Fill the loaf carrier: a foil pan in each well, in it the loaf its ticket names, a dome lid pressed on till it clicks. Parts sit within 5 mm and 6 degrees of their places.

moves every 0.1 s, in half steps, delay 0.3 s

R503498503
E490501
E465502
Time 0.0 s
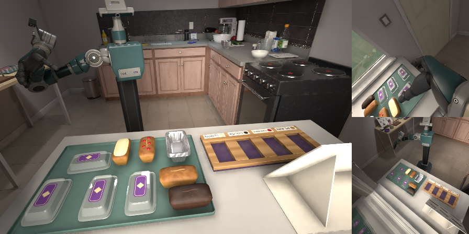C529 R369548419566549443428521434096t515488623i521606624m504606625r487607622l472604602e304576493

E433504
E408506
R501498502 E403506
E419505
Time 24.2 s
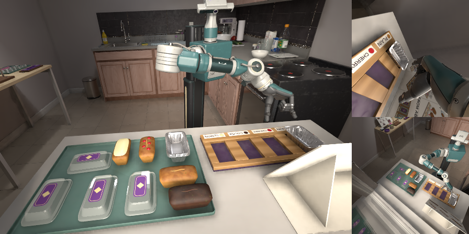C529 R598596406508585447599500514072t515488623i515605624m506544574r490540566l478539560e493538424

R378502496
R380502496
R380500496
R378500496500502502500
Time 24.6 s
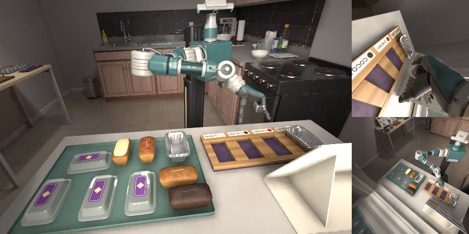C529 R572596405507585448599499513072t515488623i515605624m506544574r490540566l478539560e467543435

R378500494
R380502496500502500500
R380502496e449552600
R378502496e464558593
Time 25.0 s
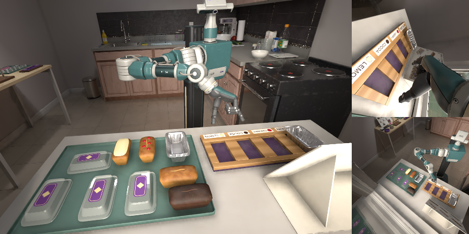C529 R545596404507585447599500512072t515488623i515605624m506544574r490540566l478539560e446553454

R384504494
R390508495
R404514496500502502500
R420518497
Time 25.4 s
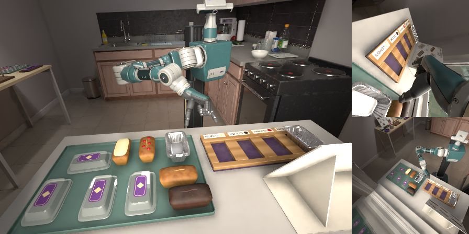C529 R519596402507585447599499511072t515488623i515605624m506544574r490540566l478539560e434564475

R446528499e497520532
R470536499e500516518
R490532499
R498524500
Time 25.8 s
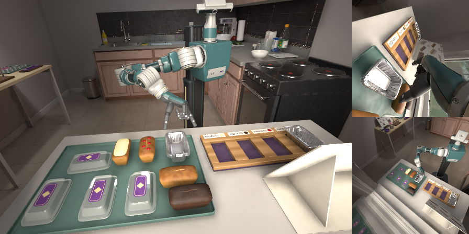C529 R500599401506585447599499511072t515488623i515605624m506544574r490540566l478539560e432570489

R502512502
R502504502
hold
R502500500
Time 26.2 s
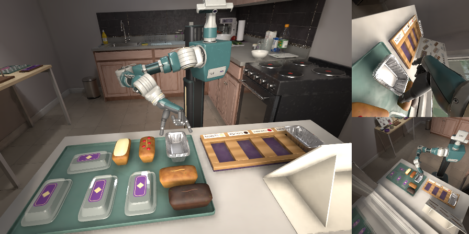C529 R497606401506585447599500511072t515488623i515605624m506544574r490540566l478539560e432572491

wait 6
R502498500
hold
hold
hold
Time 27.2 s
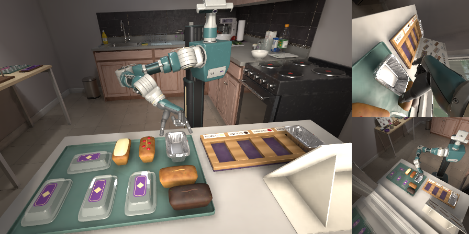C529 R497606401506585447599500511072t515488623i515605624m506544574r490540566l478539560e432572491

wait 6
R500506502
R500516500
R502528498
R504536498
R502536500
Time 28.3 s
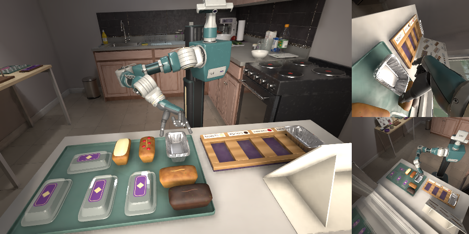C529 R497607401506585447599500511072t515488623i515605624m506544574r490540566l478539560e432572491

R502530502
R502520502
R502512502
hold
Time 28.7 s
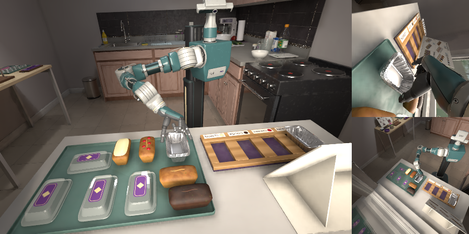C529 R497614400506585447599500511072t515488623i515605624m506544574r490540566l478539560e431572491

hold
hold
hold
hold
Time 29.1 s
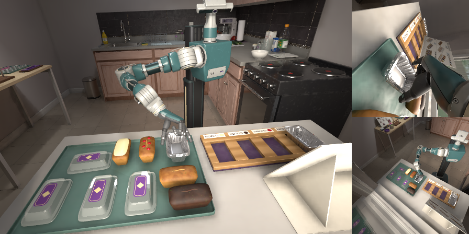C529 R497617400506585447599500511072t515488623i515605624m506544574r490540566l478539560e431572491

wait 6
Rt500510502i500491502
Rt500511502i500490502
Ri500491501
Rt500502500i500498500
Rt500505501i500494501m500500499r500500499l501500499
Rt500506501i500493502m500500497r500500497l501500497
Rt500508501i500492501
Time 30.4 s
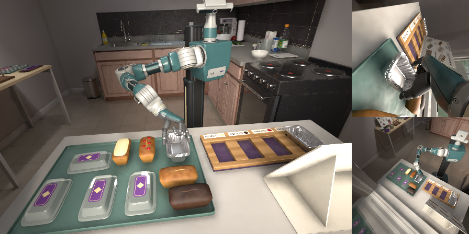C529 R497617400506585447599500511061t515495624i515599625m506544574r490540566l478539560e431572491

Rt500508501m500500497r500500497
R500496500m500500497r500500497l500500498
R500490502m500500497l500500498
R502480502e502506498
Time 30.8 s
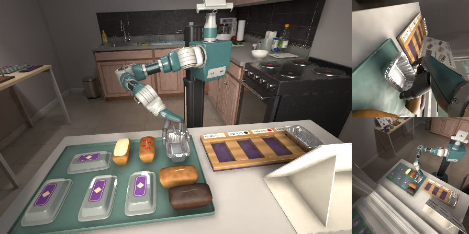C529 R497617400506585447599500511060t515496624i515597625m506544571r490540563l479539557e431572491

R502466502m500500497r500501498l500501498e502506498
R506452501e501500494
R514440501e501492486
R532434501e502488476
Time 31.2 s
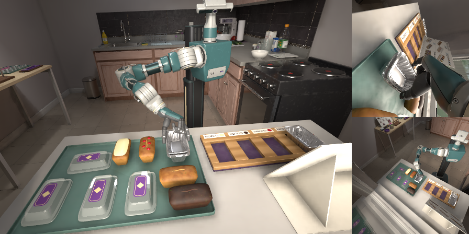C529 R497613400506585447599500511059t515496624i515597625m506544568r490540560l479539555e432573491

R560440497e506478456
R589454494e512468435
R607472491502498500500e514460425
R613488494
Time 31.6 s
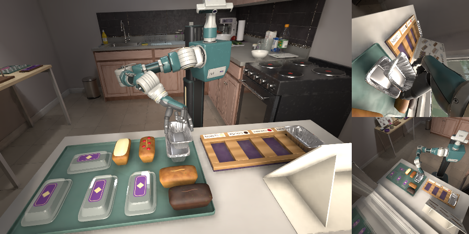C529 R502601400506585447599500511059t515496624i515597625m506544566r490541559l478540554e432571489

R609498493500498500500
R601502495
R587506497498498500500
R570514498
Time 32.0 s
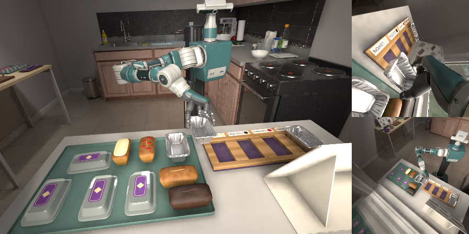C529 R525596398506585448599500512059t515496624i515597625m506544566r490541559l478540554e435562472

R548522500
R528526500
R512522501
R504516502
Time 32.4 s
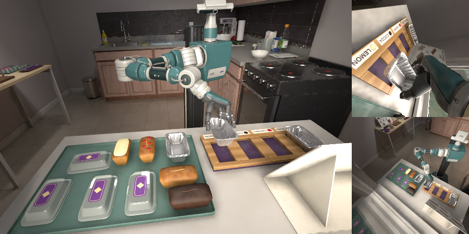C529 R542599397506585448599500513059t515497624i515597625m506544566r490541559l478540554e443554457

R500508502
R500504502
hold
hold
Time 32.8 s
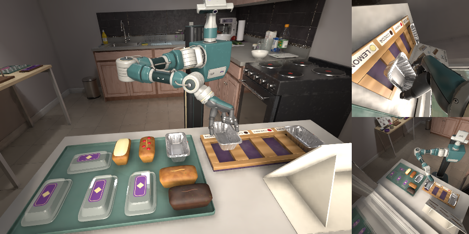C529 R544603397507585448599500513059t515497624i515596625m506544566r490541559l478540554e445553454

hold
R502506504
R502514504
R500526504
R498536504
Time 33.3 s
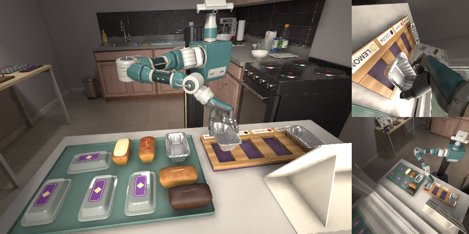C529 R544604396507585448599500513059t515497624i515596625m506544566r490541559l478540554e445553454

R500540504
R502540504
R502532502
R500524502
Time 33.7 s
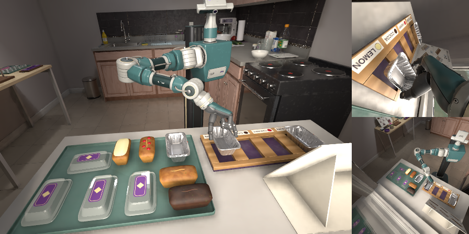C529 R544610397507585448599500513059t515497624i515596625m506544566r490541559l478540554e445554454

R500516504
R502510504
hold
Ri501493502r500501500
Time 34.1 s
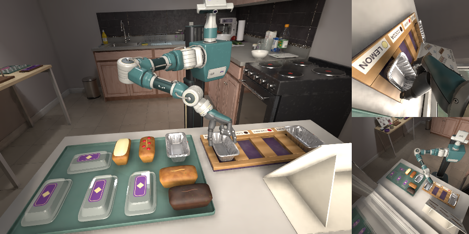C529 R544617397507585448599500513058t515497624i515596625m506544566r490541559l478540554e446555453

hold
hold
Rt500505501i500495501
Rt500502500i500499500
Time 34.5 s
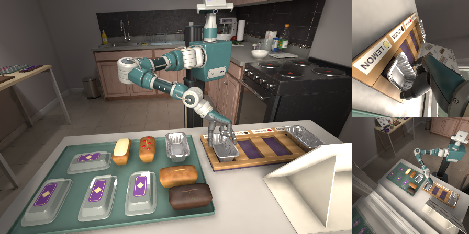C529 R544618397507585448599500513058t515497624i515596625m506544566r490541559l478540554e446555453

Rt500499500i500501500
Rt500499500i500502500
Rt500498500i500502500
Rt500498500i500502500
Rt500495499i500505499m500500501r500499501l500500501
Rt500493499i500506498m500500504r500500502l500499502
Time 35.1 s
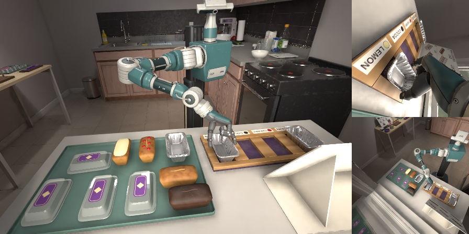C529 R544618397507585448599500513061t515495624i515598625m506544566r490541559l478540554e446555453

Rm500500506r500500504l501498503
Rm500500506l501498503
Rm500500504r500500503
Rt501500500l500500502
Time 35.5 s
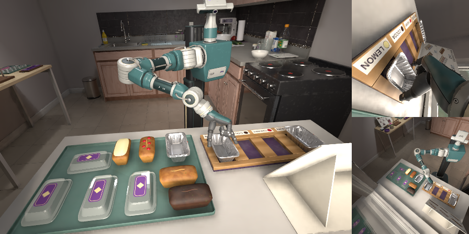C529 R544618397507585448599500513068t514491623i515603624m506544567r490541560l478540555e446555453

Rm500500501r500500502
Rm500500501
Rl500501501
Rr500499501
hold
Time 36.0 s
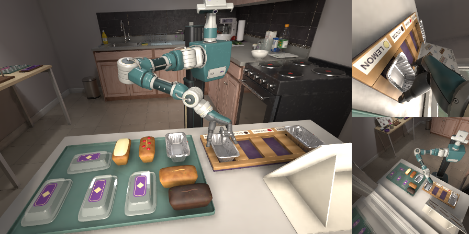C529 R544618397507585448599500513070t515488623i515601625m506544574r490541565l479538559e446555453

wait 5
R500496502
R500488502
R502474504
R500454504
R494434503
R467422507
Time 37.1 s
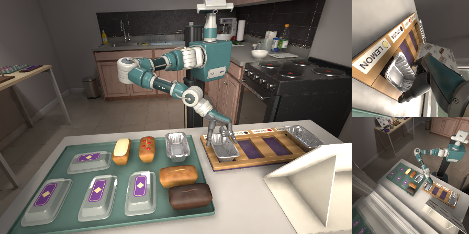C529 R544616397507585448599500513070t515488623i515601625m506544574r490540566l478539559e446555453

R437422509
R407444512500502500500e455538580
R387468512e456554593
R378490514500502500500
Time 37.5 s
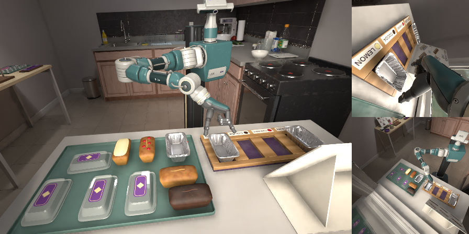C529 R539602397507585447599500513070t515487623i515601625m506544574r490540566l478539559e443555457

R383504512
R395518511
R413526509e491534559
R441538505e497528540
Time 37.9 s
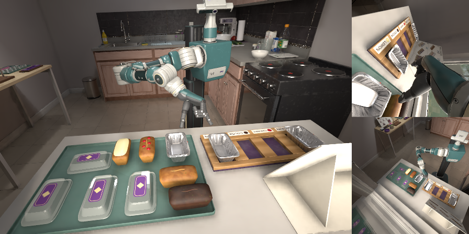C529 R514596399506585447599500511070t515487623i515601625m506544574r490540566l478539559e434565476

R470544503500502500500
R490536501
R498524502
R502514502
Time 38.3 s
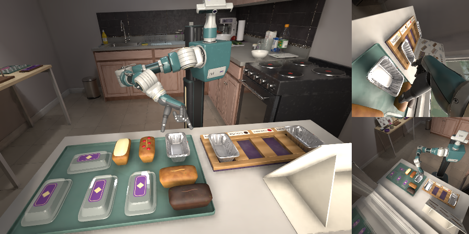C529 R498602401506585447599500511070t515487623i515601625m506544574r490540566l478539559e432572490

hold
R502500500
hold
hold
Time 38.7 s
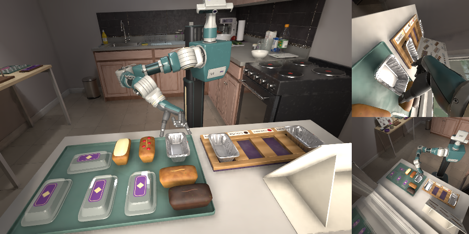C529 R497607401506585447599500511070t515487623i515601625m506544574r490540566l478539559e432573492

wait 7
R502506502
R502516502
R500528500500500502500
R500536498
R502534500
